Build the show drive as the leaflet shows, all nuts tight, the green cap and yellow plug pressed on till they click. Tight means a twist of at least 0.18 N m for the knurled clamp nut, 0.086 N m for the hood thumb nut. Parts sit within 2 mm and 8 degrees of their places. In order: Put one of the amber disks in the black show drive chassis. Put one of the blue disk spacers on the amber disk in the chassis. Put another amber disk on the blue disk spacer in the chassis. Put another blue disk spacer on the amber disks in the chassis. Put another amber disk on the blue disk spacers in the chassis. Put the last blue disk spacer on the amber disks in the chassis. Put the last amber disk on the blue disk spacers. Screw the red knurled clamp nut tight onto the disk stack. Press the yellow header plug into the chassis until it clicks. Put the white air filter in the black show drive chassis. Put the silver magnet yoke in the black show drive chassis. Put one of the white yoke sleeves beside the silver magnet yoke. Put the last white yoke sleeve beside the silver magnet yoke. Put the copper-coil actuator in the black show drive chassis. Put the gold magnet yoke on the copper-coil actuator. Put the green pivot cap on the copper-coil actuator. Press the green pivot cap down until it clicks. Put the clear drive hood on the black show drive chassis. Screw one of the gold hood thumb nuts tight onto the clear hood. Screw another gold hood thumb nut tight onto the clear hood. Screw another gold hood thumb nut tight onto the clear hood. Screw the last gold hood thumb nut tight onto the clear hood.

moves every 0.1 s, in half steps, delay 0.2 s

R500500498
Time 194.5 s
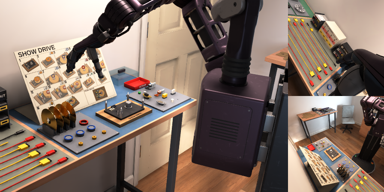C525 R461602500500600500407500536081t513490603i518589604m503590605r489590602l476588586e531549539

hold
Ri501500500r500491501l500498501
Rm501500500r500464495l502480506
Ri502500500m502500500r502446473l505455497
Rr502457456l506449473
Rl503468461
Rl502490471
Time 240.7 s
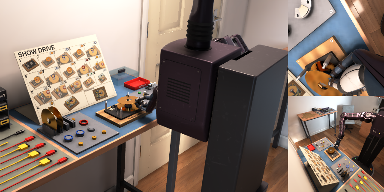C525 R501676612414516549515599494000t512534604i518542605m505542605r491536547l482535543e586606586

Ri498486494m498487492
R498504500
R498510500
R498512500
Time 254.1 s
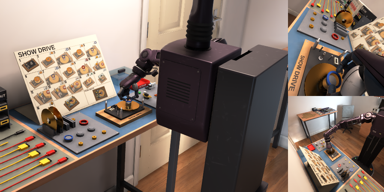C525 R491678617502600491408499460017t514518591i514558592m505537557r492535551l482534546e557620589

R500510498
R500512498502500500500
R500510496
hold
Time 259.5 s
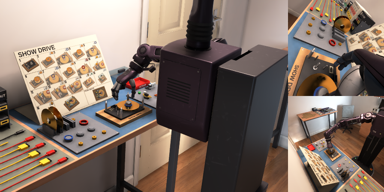C525 R485671613500600494410498457059t513505605i520577605m505577605r492534556l482533550e558618590

R420476426514484510500t500512500i500488500m500488500
R420478428514484510500t500508500i500488500m500488500
R420478428514484510500t500502499i500498499m500498499r500500499
R420478428514484510500t500502500i500496500m500496500r500501500
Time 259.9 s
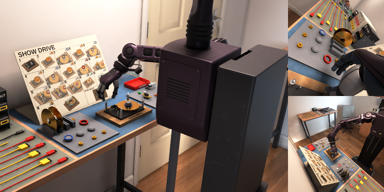C525 R469667599494600504415497447029t513520605i520562606m505562605r492534556l482533550e552618590

R418476428514484510500t500502499m500498499e440500490
R420478428514484510500t500504499i500496499r500500498l500500498e436496488
R420476428514484510500t500501500i500499500m500499500r500499500l500499500e432494484
R420478428514482510500t500503500i500498500m500498500r500500499l500500499e432494480
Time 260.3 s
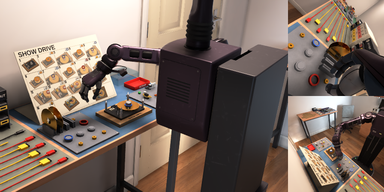C525 R450662583486598514423498437018t513525604i520555606m505555605r492534555l482533550e537618587

R424478430512484510500t500499500i500501500m500501500r500500501l500500501e430496476
R430482438512486510500t500503499i500498499m500498499r500501499l500501499
R450496454510490506500t500498501i500501500m501500501r500500501l500500501
R470512470506494504500i500500501
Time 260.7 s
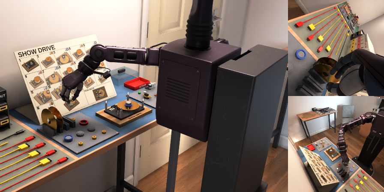C525 R436658571479596520430499429014t513527604i520553605m505554605r492534555l482533549e526618584

R488512486m500500501
hold
hold
hold
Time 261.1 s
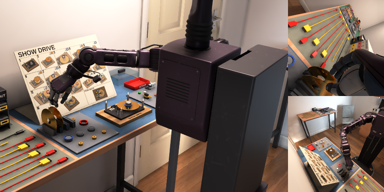C525 R428659565475594523433500426016t513525605i520554606m506554606r492534555l482533550e519619580

hold
hold
R502500498
hold
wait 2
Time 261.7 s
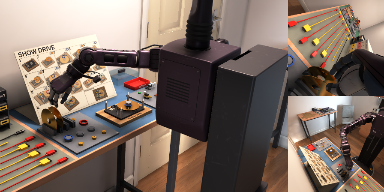C525 R429659565474594523433500426016t513525605i520553606m505554605r492534556l482533550e519619580

R496510500
R494524502
R492530504
R492526502
R494522502
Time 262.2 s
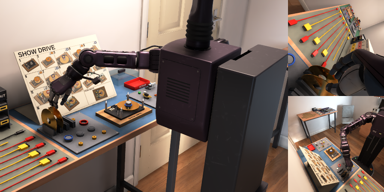C525 R428661566474594523433500426016t513525605i520553606m505554605r492534556l482533550e519620580

R494520502
R496512502
hold
hold
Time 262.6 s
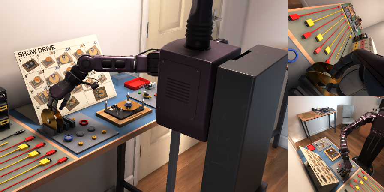C525 R427666567474594523433500426016t513525605i520553606m505553605r492534556l482533550e518622578

R500500496
Rm501502500
Rt500506499i500494499m500496500
Rt500506500i500494500
Rt500506500i500494500m500496501
Rt500504500i500495500m500495500
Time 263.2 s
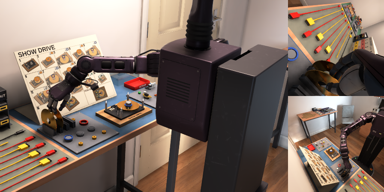C525 R426667567474594523433500426008t513528604i520549605m505550605r492534556l482533550e517622577

Rt500505500i500494500m500495500
Rt500505500m500494500
Rm500498500
Rt501511495i498494497m500496497r500500499l500500499
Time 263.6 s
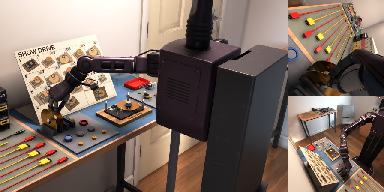C525 R426667567474594523433500426000t513533605i520545606m505545606r492534556l482533550e517622577

Rt502522490i497489495m499491494r500500497l500500498
Rt504528484i496486492m499487491l501500498
Rm499488492l501500498
R500496496t504527485i496485493m499487492r500500498l501500498
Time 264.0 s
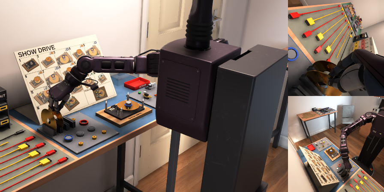C525 R426667567474594523433500426000t513535604i520543605m505544605r492534553l482533548e517622577

R500482496m500487493r500500498
R500464498r500500498l500500498
R500452498
R500452498i498484493r500500498l500500498
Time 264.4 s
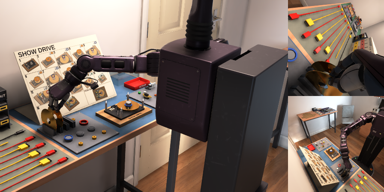C525 R426664567474594523433500426000t512535604i518543605m505543605r492534551l483533546e517621578

R502458498
R500464498
R500480496i497484492m499488493r499501498l500501499
R500492496
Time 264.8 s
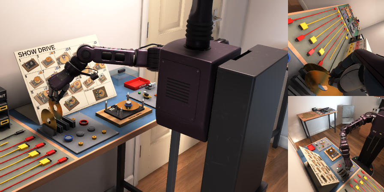C525 R426655567474594523433500426000t513535604i518543606m505543605r492533549l482533544e517617580

hold
hold
R526502512514488500500i495486493m499487492r500501499l500501499
R550504526528474498500
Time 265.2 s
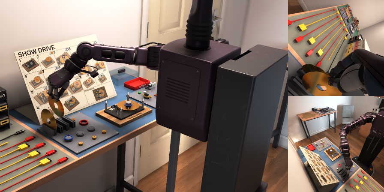C525 R426654567474594523433500426000t513535604i520542605m505543605r491534548l482534544e517617580

R570504536536466498500
R578506538540462496500e562480534
R584508542542460496500
R582508542542462496500
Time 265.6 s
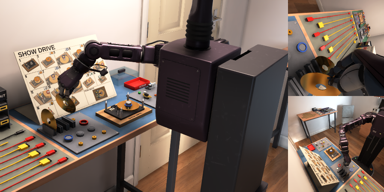C525 R436655573470589535447515417000t513535604i522541605m506544605r491535547l482535543e524616584

R582508542544462496500
R584508542544460496500
R584508544544460496500
R584508544542460498500
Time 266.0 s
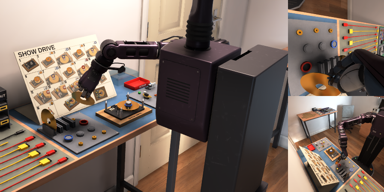C525 R453657583460576551471542414000t513535604i522541605m506544605r491535547l482535543e538612590

R584508544542460496500
R582508544542462496500
R582508544544462496500
R582508546544462498500
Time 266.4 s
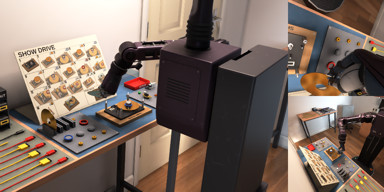C525 R469658592445560558495567426000t513535604i522541605m506544605r491535547l482535543e555609592

R582508546544460498500
R584508548544460496500
R582510546542462496500
R578514544540464496500t505527485m498486491r500501500
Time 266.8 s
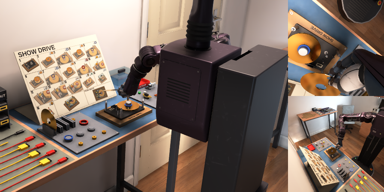C525 R487659603428542556515588454000t513535604i522541605m506544605r491535547l482535543e577604590

R560526534532472498500
R540538524522480498500
R520546512512490500500
R506550504
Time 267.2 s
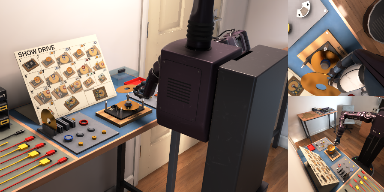C525 R499663610419531549523595478000t513535604i522541605m505544605r492536547l482535543e587601586

R500552498
R500546498500500498500t505527485i493486492
R500528498
hold
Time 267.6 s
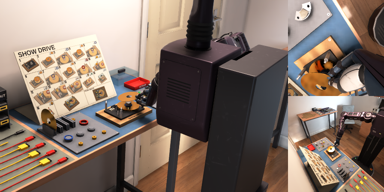C525 R501674611417530548524595482000t513535604i522541605m505544605r492536547l482535543e586604586

hold
hold
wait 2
R498498500
hold
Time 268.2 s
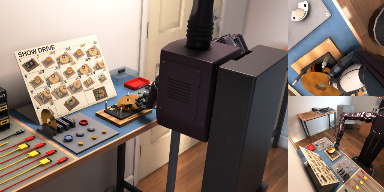C525 R501675611417530548524595482000t513535604i521542605m505544605r492536547l482535543e586605586

R498500498
R498500498
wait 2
R498506498496500504500
R496512498492502508500
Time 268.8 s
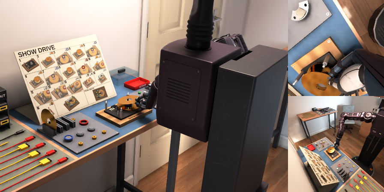C525 R501675612417530548524595482000t513535604i521542605m505544605r492536547l482535543e586605587

R496516496492502506500
R498514496
hold
R500502498
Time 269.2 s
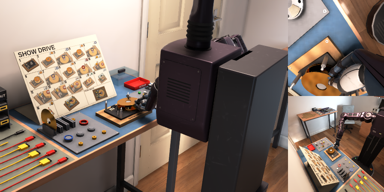C525 R500678611417529547521595477000t513535604i521542605m505544605r492536547l482535543e585606587

hold
hold
hold
Rt504521490i496488495m499489494
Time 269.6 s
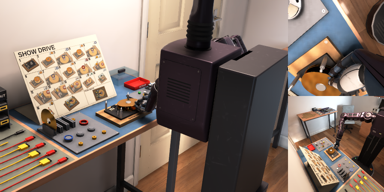C525 R500679611417529547521595477000t513535604i521542605m505544605r492536547l482535543e585606587

Rt501507497i498496498m500496498
Rt500499500i500501500m500501500
Rt499497500i499504500m498503500
Rt500496500i500505500m499505500
Rt500494500i499509500m500507500r500500501l500500502
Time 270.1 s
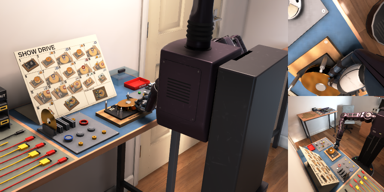C525 R500679611417529547521595477000t513533604i521543605m506545605r492536547l482535543e585606587

Rt500496500i499507500m500506500r500498505l500499503
Ri499504500r500499504l501498505
Rm500501500l500499503
R504496496r500498503l500500503
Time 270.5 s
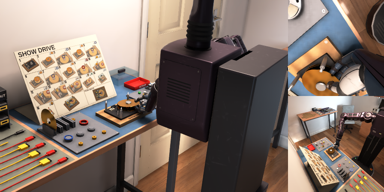C525 R500679611417529547521595477010t513528604i521551605m505551605r492535549l482535544e585606587

R508492492r500498503l500500501
R516494488l500500501
R520494486r500500501l500500501
R520484486r500501501
